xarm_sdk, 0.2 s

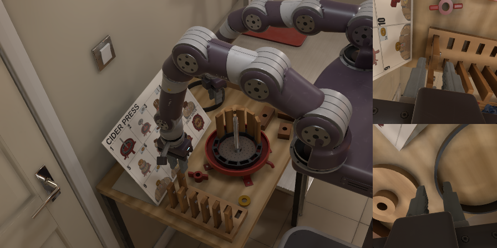R 569 -198 59, 0 1 -100, 91 -42 0, 25. L 470 215 163, 0 0 -100, -100 0 0, 28. Base. Camera -87 859 1219, 43 -55 -72, -85 -51 -12
right.set_servo_cartesian([568.5, -197.6, 58.5, -179.8, -0.5, 65.2])
right.set_gripper_position(230)
left.set_servo_cartesian([470.3, 215.4, 162.5, -179.8, 0.0, -90.1])
left.set_gripper_position(251)
base.move(0.0, 0.0, 0.0)

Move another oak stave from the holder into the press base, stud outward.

right.set_servo_cartesian([568.6, -197.6, 58.5, -179.8, -0.5, 65.2])
left.set_servo_cartesian([469.8, 215.7, 150.2, -179.8, -0.1, -90.1])
base.move(-0.1, 0.0, 0.0)
